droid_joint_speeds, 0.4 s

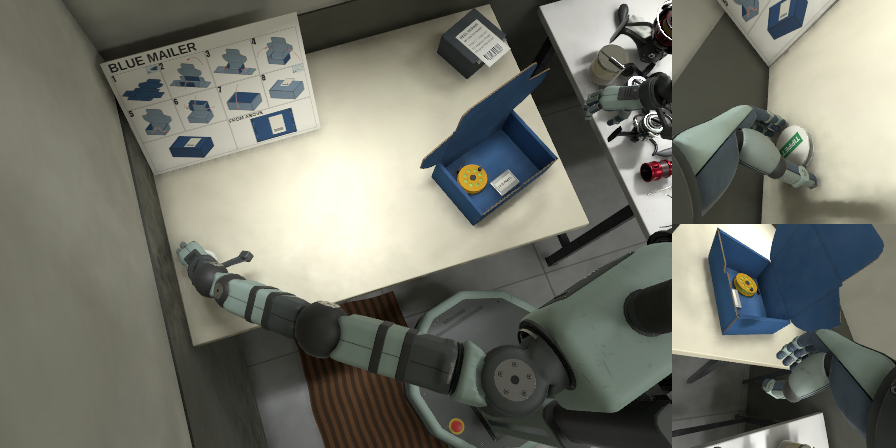R joints 157 41 -36 122 -22 -13 -85, 381 -361 144, -1 0 -100, 77 64 -1, 33, tips 12 17 104, 18 62 105, 3 62 105, -11 63 102. L joints 87 43 20 37 -3 -19 -34, 604 546 14, 0 0 -100, -97 -22 0, 78, tips 12 6 104, 17 -84 105, 3 -84 105, -11 -85 102. Torso joints 758. Base. Camera 195 436 1291, 24 -14 -96, -53 -85 -1

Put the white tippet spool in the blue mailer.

[0.00, 0.00, 0.01, 0.00, 0.00, 0.00, 0.00, 0.59, 0.000, 0.000, 0.000, 0.000, 0.000, 0.000, 0.000, 0.000, 0.000, 0.000, 0.000, 0.000, -0.05, -0.02, 0.02, -0.05, -0.01, -0.02, 0.02, 0.04, 0.000, 0.000, 0.000, 0.000, 0.000, 0.000, 0.000, 0.000, 0.000, 0.000, 0.000, 0.000, 0.000, 0.000, 0.000, 0.000]
